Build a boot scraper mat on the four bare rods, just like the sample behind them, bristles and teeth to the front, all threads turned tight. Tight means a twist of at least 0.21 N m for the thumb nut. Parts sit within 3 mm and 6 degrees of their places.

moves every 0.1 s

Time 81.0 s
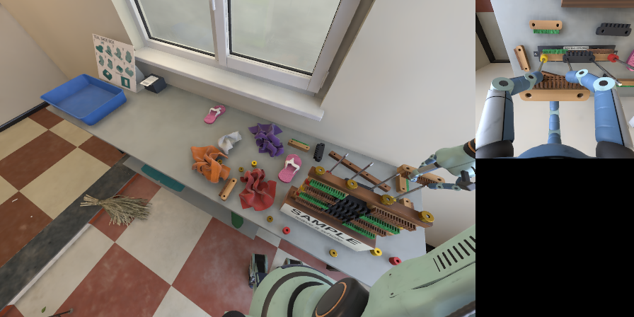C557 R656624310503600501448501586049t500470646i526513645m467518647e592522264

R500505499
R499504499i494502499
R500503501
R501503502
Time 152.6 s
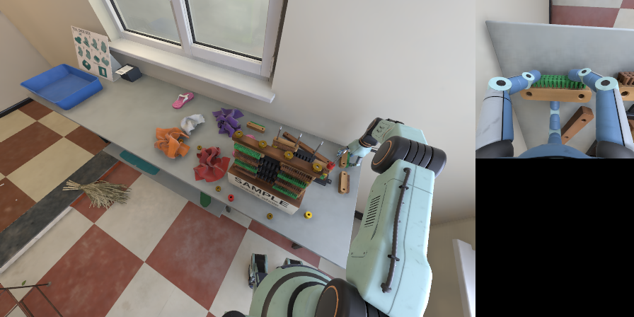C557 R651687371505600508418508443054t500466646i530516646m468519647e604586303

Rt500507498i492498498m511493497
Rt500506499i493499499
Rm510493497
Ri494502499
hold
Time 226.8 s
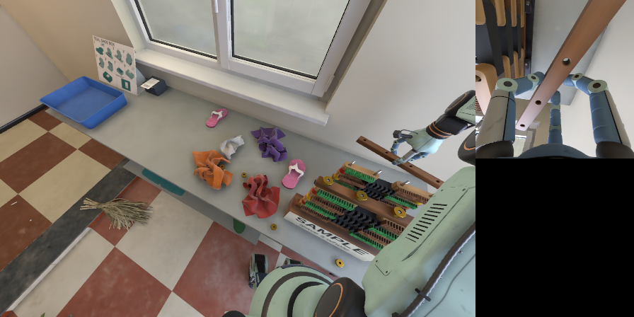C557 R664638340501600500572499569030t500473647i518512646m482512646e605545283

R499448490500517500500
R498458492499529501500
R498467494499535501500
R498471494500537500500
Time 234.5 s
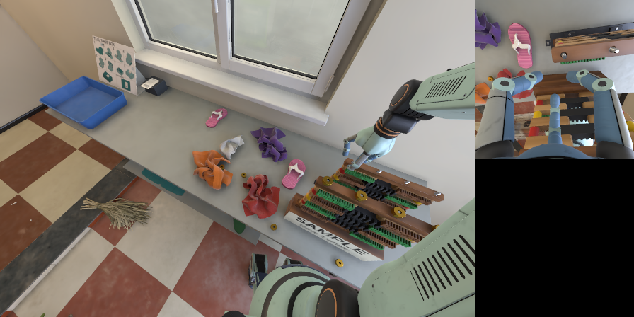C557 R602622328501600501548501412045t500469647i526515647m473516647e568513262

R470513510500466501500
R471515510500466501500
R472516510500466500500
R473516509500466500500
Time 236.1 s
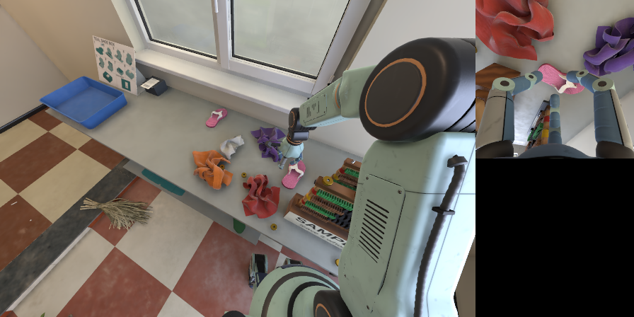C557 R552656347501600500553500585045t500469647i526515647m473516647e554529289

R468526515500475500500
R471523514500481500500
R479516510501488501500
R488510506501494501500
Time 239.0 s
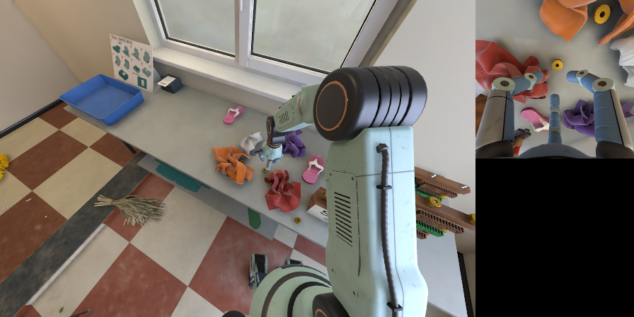C557 R538670354500600500523500597045t500469647i526515647m473516647e546541299

R500526500
R500521500
R500513500
hold
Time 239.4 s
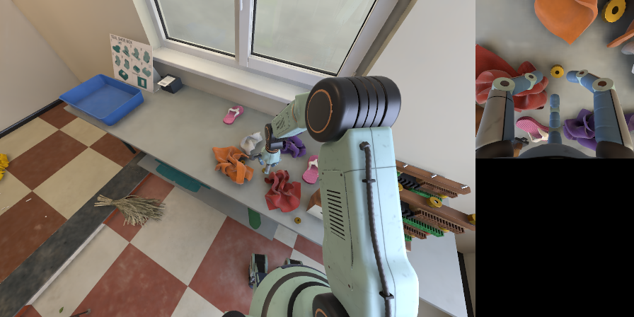C557 R538679354500600500523500597045t500469647i526515647m473516647e546547303

R500501500
R500500500
hold
R500501500
R498505501
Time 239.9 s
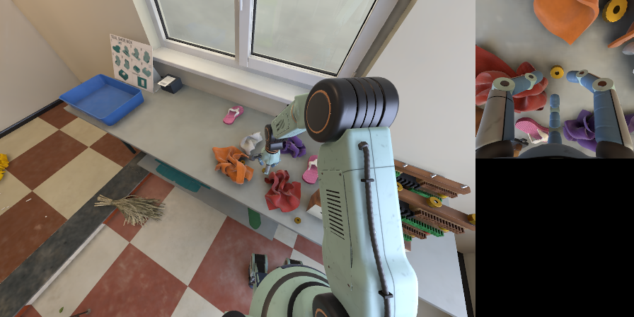C557 R538680354500600500523500597045t500469647i526515647m473516647e546547303

R496510502
R497514502500501501500
R498515502
R499515501501500500500
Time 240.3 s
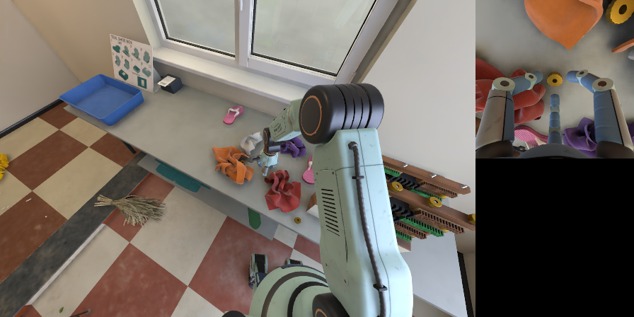C557 R537686355500600500524500597045t500469647i526515647m473516647e545551305

R499512500t500507500i494497500m506496500
R500509499t500513500i489494500m511493500
R500505500t500513500i489494500m512493500
Rt500503499i497498499m504498499
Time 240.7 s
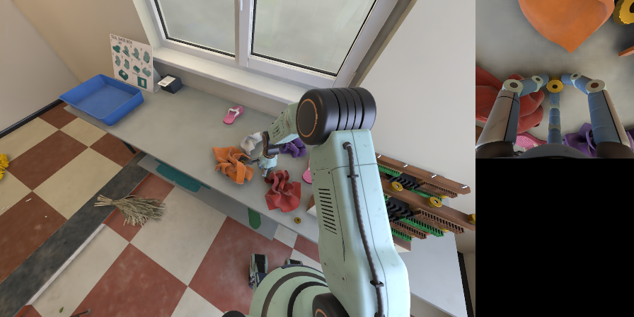C557 R537689355500600500524500597024t500480647i518510647m482510648e545554307

Rt500505497i494496496m507496496
Rt500508496i490494495m511494494
Rt500509496i489494495
Rt500507498i492496497m509495496
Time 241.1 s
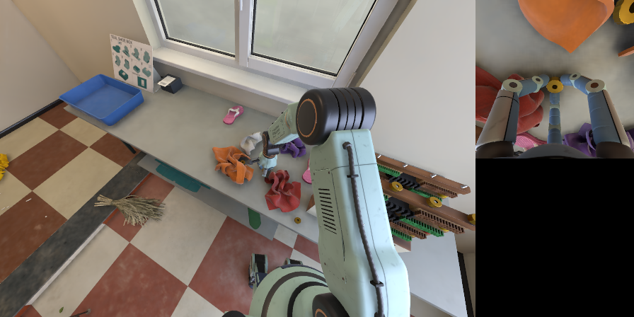C557 R537689355500600501524499597022t500481646i517510646m483510646e545554307

Rt500505498i494497497m507496497
hold
hold
R504491500i493496497
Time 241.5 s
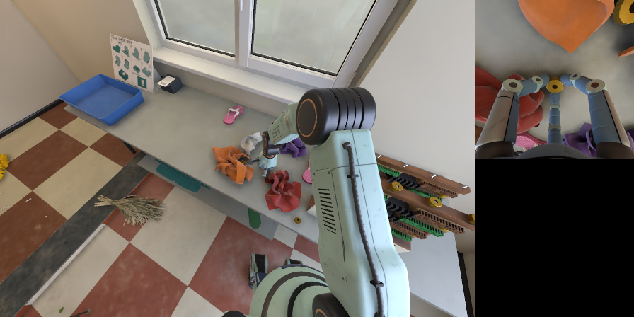C557 R537689355500600500524500597023t500481646i517510646m483510646e545554307

R508481499500499500500
R518469497500496500500
R529461495499491500500
R537460494499485500500
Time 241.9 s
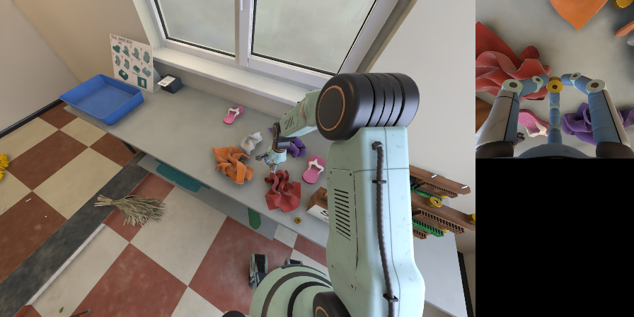C557 R546674353500600501514499599023t500481646i517510646m483510646e550544301

R541464493500481500500t500507497i492495496m508494496
R542467493500478500500i491494496m510494495
R541469494500475500500t500508497i490494496m510493495
R541470495500473500500m510494495
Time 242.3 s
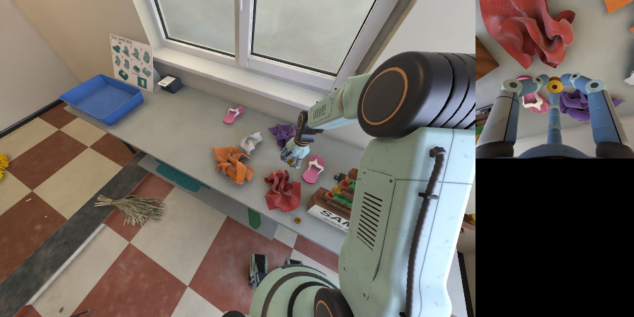C557 R565660351499600501479498598022t500481646i517509646m483509646e559534293

R540471495500473500500
R540472495500472500500
R539474495500472499500
R539474496500471499500
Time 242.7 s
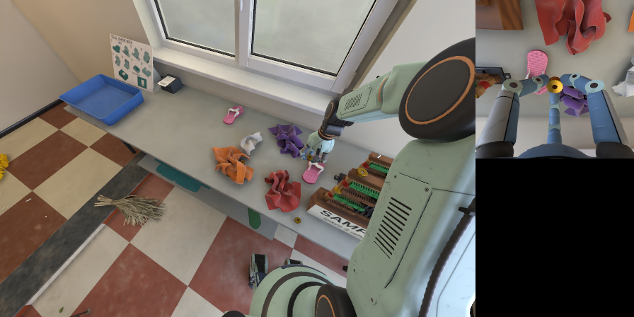C557 R582648348499600502441498580022t500481646i516510646m483509646e566527285

R539474496500471499500
R539474495500471500500
R539474494500471500500
R540475494500471499500
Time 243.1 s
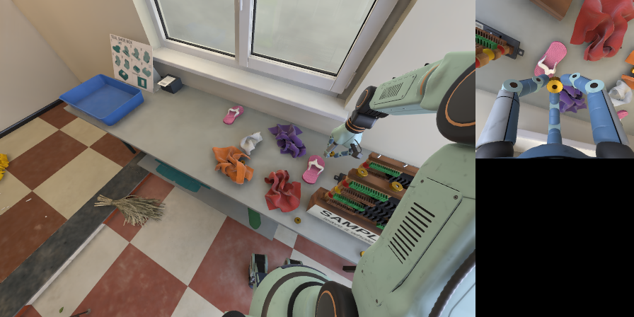C557 R600636346498600502412498547022t500481646i516510646m483509646e572524280

R541475495501472499500
R542476494501473499500
R544477493500474499500
R547478493500475500500
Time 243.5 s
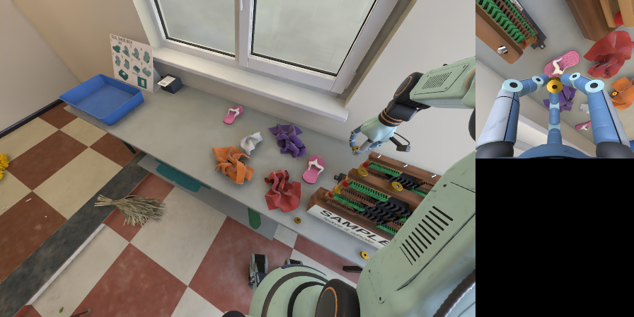C557 R619625343498600502400498508022t500481646i516510646m483509646e578523276

R549481493500478500500
R546485493500482499500
R540489493500486499500
R528493495501492500500
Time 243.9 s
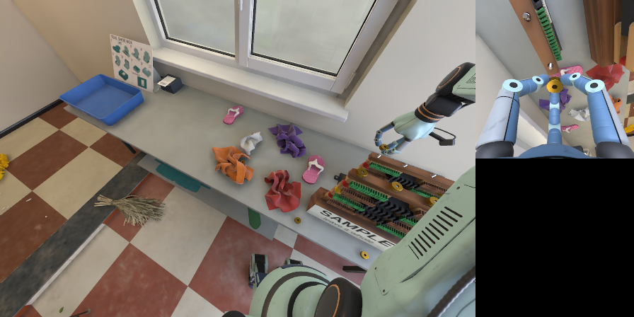C557 R638619340498600502401498483022t500481646i516510646m483509646e586526275

R516496497500496500500t500505498i494496497m507496497
R507498499500498499500
hold
hold
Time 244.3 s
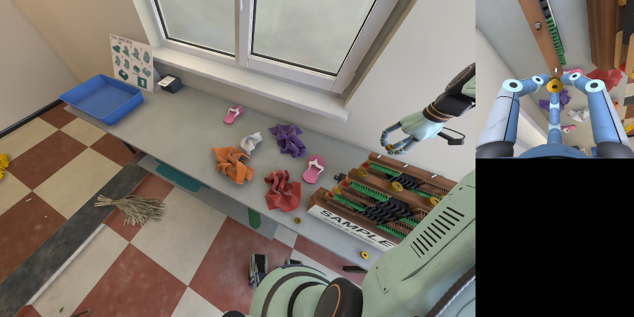C557 R641619339498600502402499480023t500481646i517510646m483509646e589527275

hold
R500500500
R499504500500500499500
R498511499499500498500
R498515499
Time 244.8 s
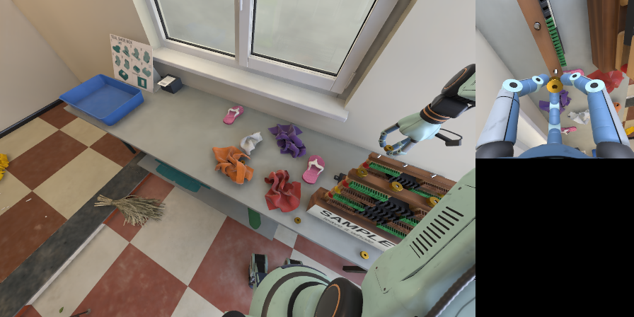C557 R641621339500600502402500480023t500481646i517510646m483509646e588527276

R498516500500500499500
R499513500
R500508499500500499500
R500505500
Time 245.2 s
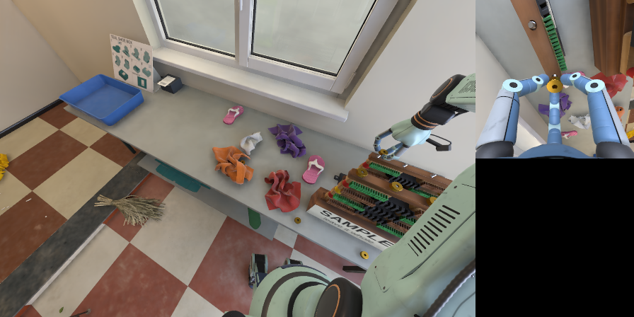C557 R640626339501600502402501480023t500481646i517510646m483509646e589528277

R500504500
R500503500
R500502500
R500502500
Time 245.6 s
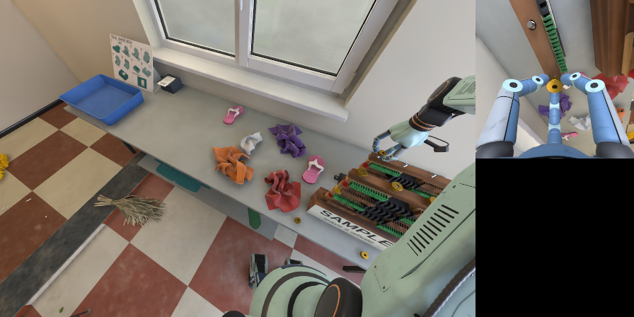C557 R640628339501600502402502480023t500481646i517510646m483509646e589529277

hold
hold
hold
R500501500
R500503500
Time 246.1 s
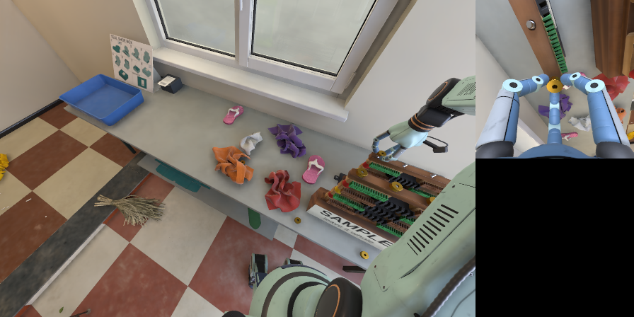C557 R640629339502600502402502480023t500481646i517510646m483509646e589529277

R500503500
R500503500500504500500
R500502500500525501500i494495497m506496498
R500500500500547501500t500506497m506495497
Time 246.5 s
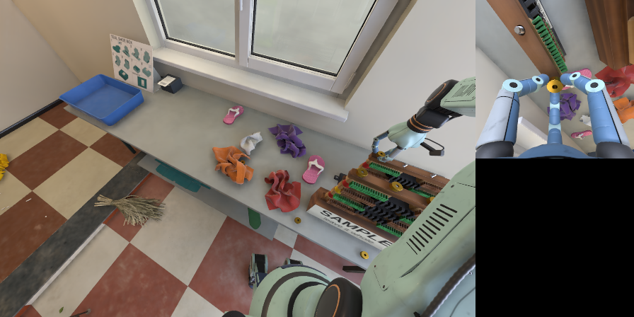C557 R640630339501600501400501506023t500481646i517509646m483510647e589529278

R501501500500556500500t500507497i492495496m507494497
R500501500499559500500t500508496i491495495m509493495
R500500500499559501500i490494495
R501500500500559501500
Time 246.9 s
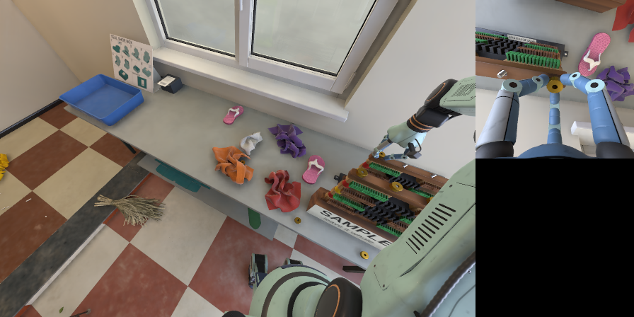C557 R640630339500600500442500581022t500481646i517509646m483510646e590530278

R501500500500559500500
R501500500500559499500m508493496
R501500500500558499500
R501500500500559500500
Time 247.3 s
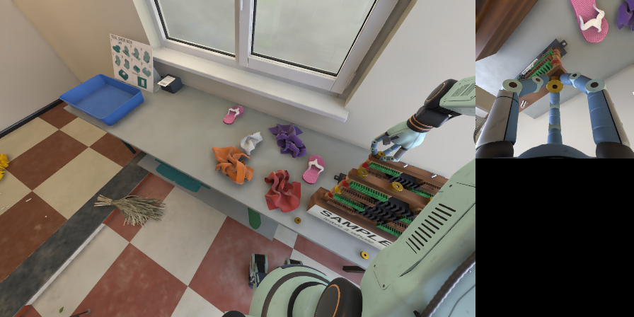C557 R640630339501600500527500596022t500481646i517509646m483509646e590530278

R501500500500558500500
R501500499500558499500i489496495
R500500499500559499500
R501500500500559500500
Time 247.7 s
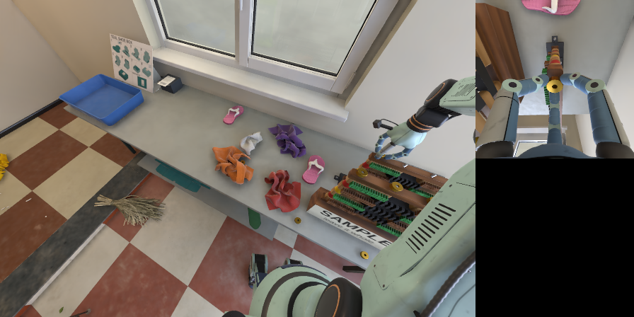C557 R640630339501600500587500549022t500481646i517509646m483509646e590530278

R501500500500559500500
R501500499500560499500
R501500499500558499500
R501500499500559499500
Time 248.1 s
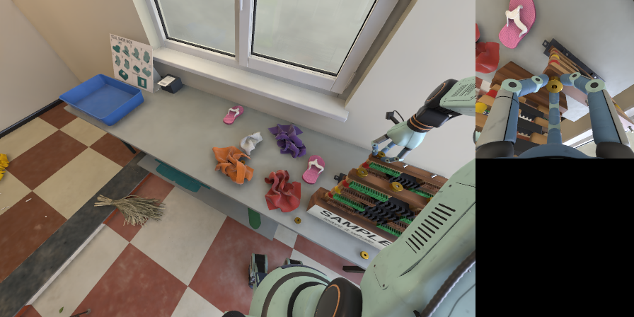C557 R640630339500600500593500463022t500480646i517509646m483509646e590530278

R501500500500559499500
R500500500500559499500
R500500499500559499500
R501500499500559499500
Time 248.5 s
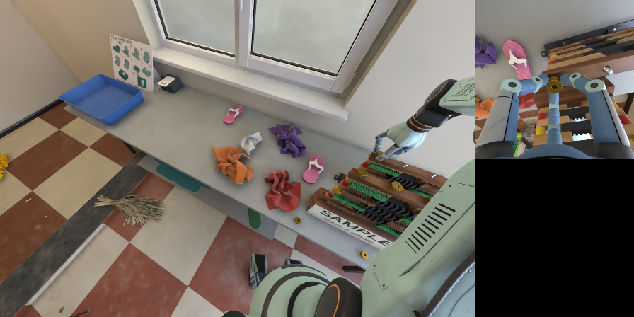C557 R640630339500600500530500404022t500480646i516509646m482508646e590530279

R501500500500559500500i491495496
R501500500500554500500t500507497i494496497m507496497
R500500500500534499500t500502499i498499499m503498499
R500500500500512499500t500498500i501500500m499500500
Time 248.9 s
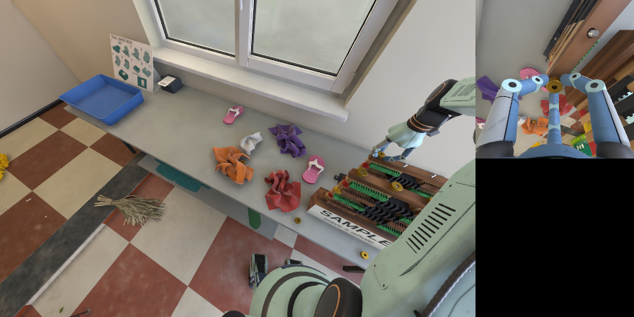C557 R640630339500600500457500410023t500480646i517510646m482509647e590530279

Rt500496500i503501500m498501500
Rt500496500i503502500m497501500
hold
Rt500499500
Ri502501500m499501500
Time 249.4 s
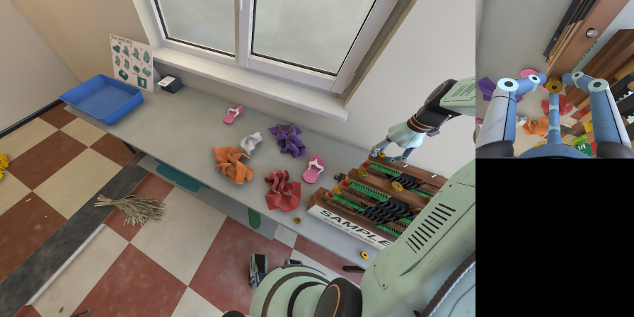C557 R640630339500600500457500410031t500476646i520512646m478511647e590530279

Rt500499501m499502500
hold
Ri501501501
Rm500501500
hold
R500500500500496500500
R500500500500475500500
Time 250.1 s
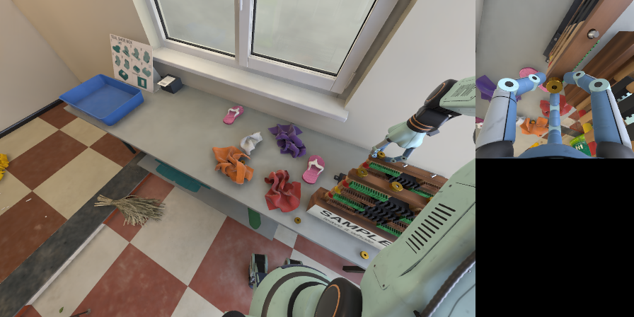C557 R640630339501600500464500407034t500475647i522513647m478512647e590530279

R500500500500453501500
R500500500500444501500
R500500500500443500500
R500500500500441500500
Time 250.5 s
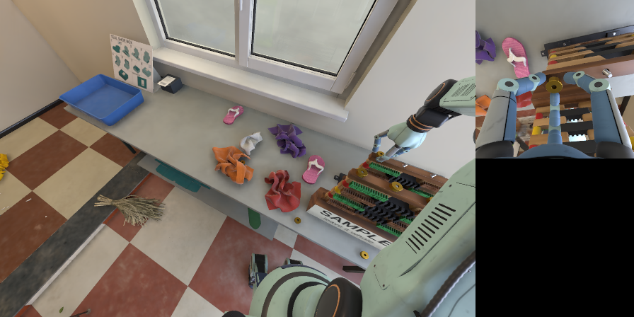C557 R640630339501600500545500411034t500475647i522513647m478513647e590530279

R500500500500441501500
R500500500500441501500
R500500500500441501500
R500500500500441500500
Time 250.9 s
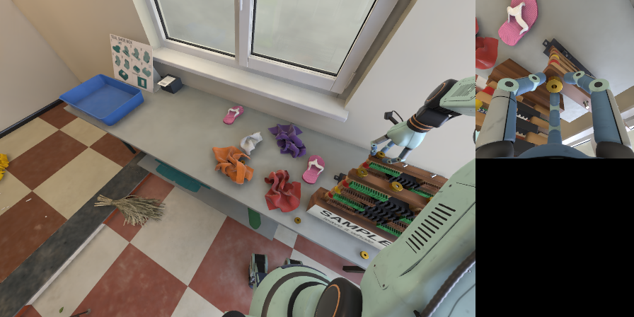C557 R640630339500600500598500479034t500475647i522513647m478513647e590530279

R501500500500441500500
R500500500500441501500
R500500500500442501500
R500500500500442500500
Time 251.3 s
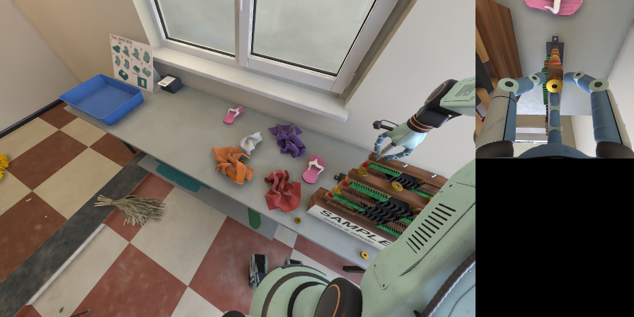C557 R640630339500600500577500564034t500475647i522513647m478513647e590530278

R500500500500441500500
R500500500500441501500
R500500500500442501500
R500500500500442500500
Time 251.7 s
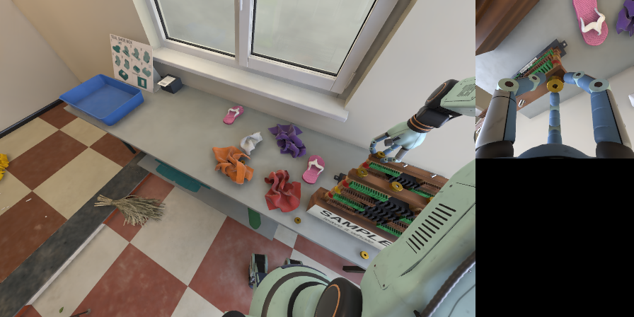C557 R640630339500600500499500600034t500475647i522513647m478513647e590530278

R500500500500441500500
R500500500500441500500
R500500500500441500500
R500500500500441500500
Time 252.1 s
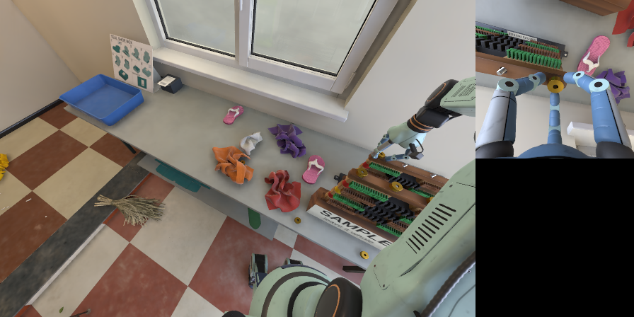C557 R640630339500600500422500562034t500475647i522513647m478513647e590530278

R500500500500441500500
R500500500500441500500
R500500500499441500500t500506500i495497500m505497500
R500500500500442500500
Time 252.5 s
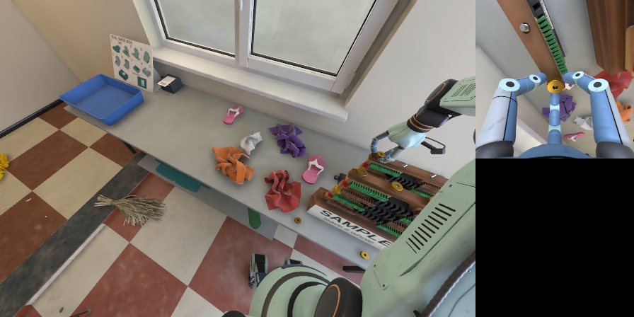C557 R640630339500600500403500478029t500478647i520512647m480511647e590530279

R500500500500445501500t500506500i495497500m505497500
R500499499500466500500t500506500i495497500m501500500
R500500499500488500500t500503499i496498498m505498498
R500500500t500505497i493495496m510496495
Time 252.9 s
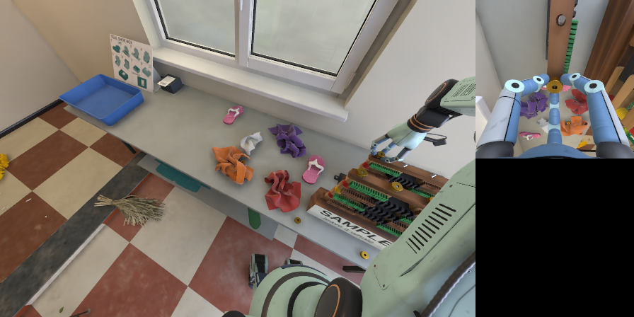C557 R640630339500600500420500440024t500481647i516510647m481510647e590530278

Rt500506496m511495495
R500500500500504500500
R500499500500525500500m509496496
R500499500500547499500
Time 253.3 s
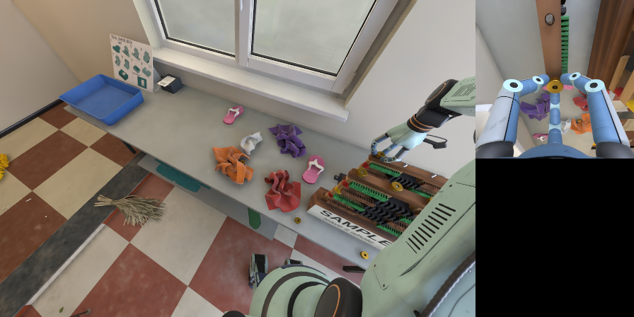C557 R640630339500600500407500463023t500481646i517509647m483511647e590530278

R500500500500557499500i492497496m509494496
R500499500500559500500t500507497i490496495m509493495
R501499500500559500500i489496495m510492495
R501500500500559499500t500508497i488496495
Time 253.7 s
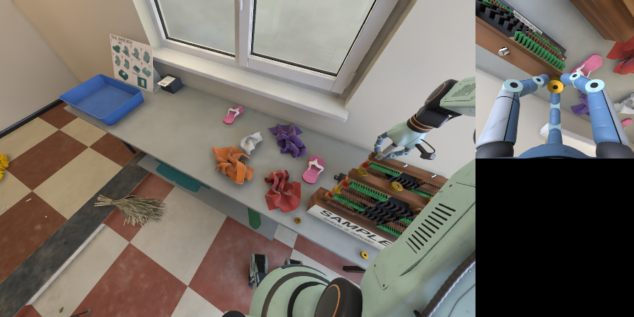C557 R640630339500600500412500548022t500482646i517509646m483511646e590530279

R500499500500559499500m510492495
R500499500500560500500
R501499500500559500500
R501499500500559499500
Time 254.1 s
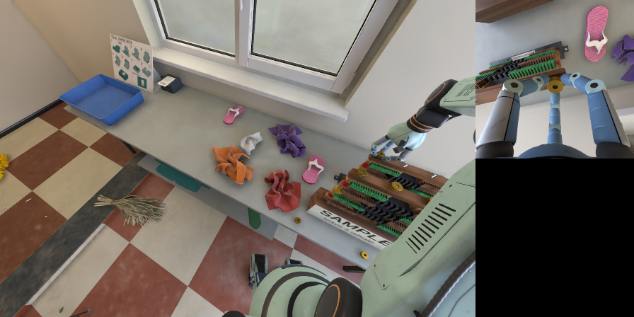C557 R640630339500600500473500596022t500482646i517510647m483510646e590530278

R501500500500558499500
R501499500500559500500
R501499500500559500500
R501500500500559499500
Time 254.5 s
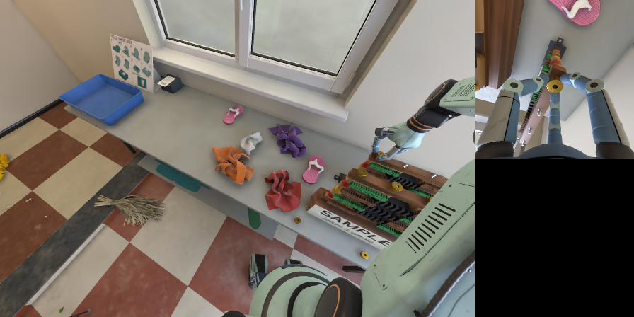C557 R640630339500600500567500574022t500481647i517509647m483510646e590530279

R501500500500559499500
R501499500500558499500
R502499500500558499500
R501500499500559499500
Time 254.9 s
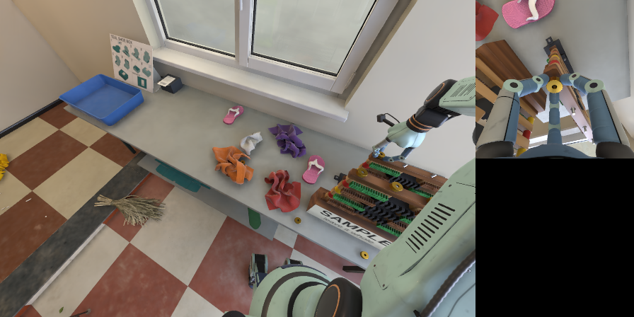C557 R640630339500600500600500495022t500481647i516509646m483509646e590530279

R501500499500559499500
R501499499500559500500
R501499499500559500500
R501500499500559499500t500509496i489497495m510493495
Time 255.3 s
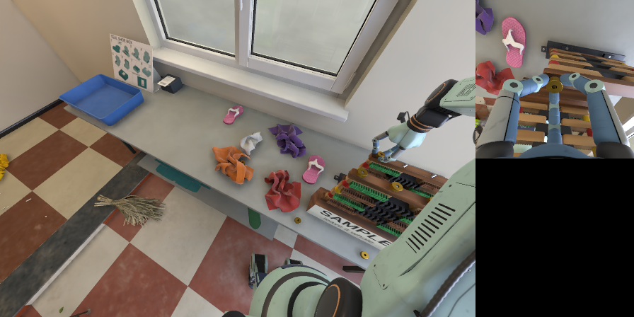C557 R640630339500600500558500419022t500481647i516509646m482509647e590530279

R501500499500559499500
R500499499500559499500
R500499499500559499500
R500500500500555500500t500507497i493497497m508495496
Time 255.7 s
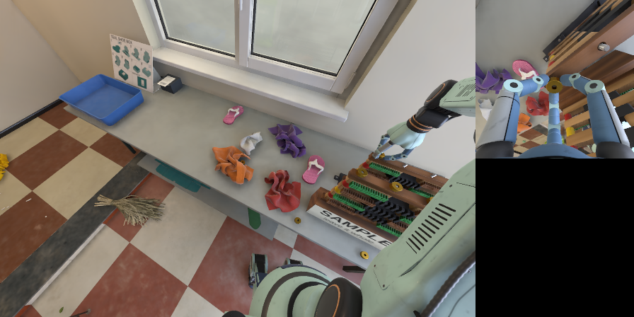C557 R640630339500600500473500404022t500481647i516510646m482509647e590530278

R500499500500535500500t500502499i498499499m503498499
Rt500499500i501500500m499500500
Rt500496500i503501500m498501500
R500500500500500500500t500495500i504503500m496502500
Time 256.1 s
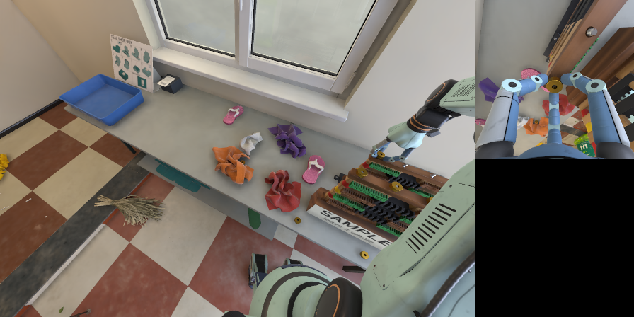C557 R640630339500600500455500411027t500478647i518510646m480510647e590530278

Rt500495500i505503500m496503499
Rt500497500i503502500m498502500
Ri502501500
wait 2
R500500500500475500500
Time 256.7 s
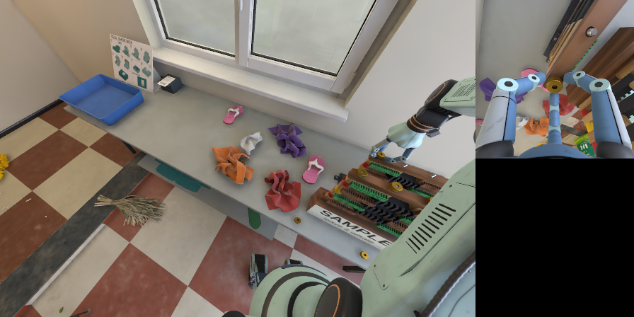C557 R640630339500600500455500411035t500474647i522513647m477512647e590530279

R500500500500451500500m501501500
R500500500500442500500
R500500500500441500500
R500500500500441501500
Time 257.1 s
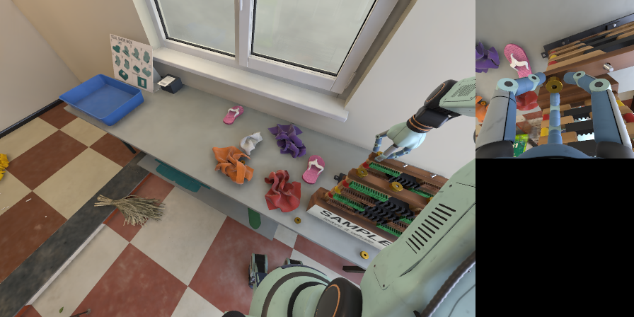C557 R640630339501600500523500403035t500474647i522513647m478513647e590530278

R500500500500441501500
R501500500500441500500
R500500500500442500500
R500500500500442501500
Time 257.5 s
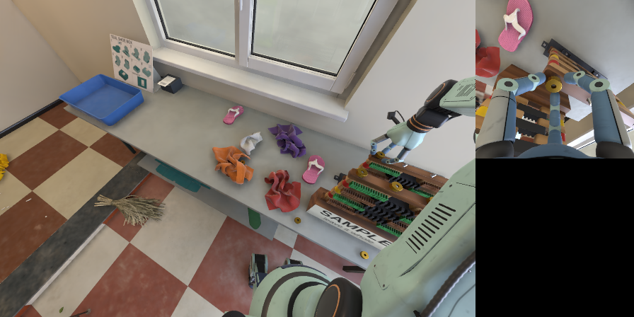C557 R640630339501600500595500467035t500474647i522513647m478513647e590530279

R500500500500441501500
R500500500500442500500
R500500500500442500500
R500500500500440500500
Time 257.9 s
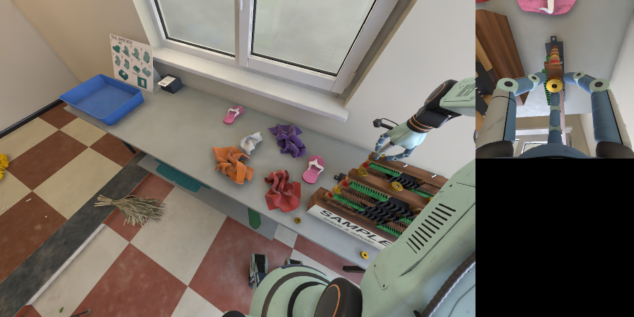C557 R640630339500600500585500553035t500474647i522513647m478513647e590530278

R500500500500441500500
R500500500499441501500
R500500500499442501500
R500500500500442500500
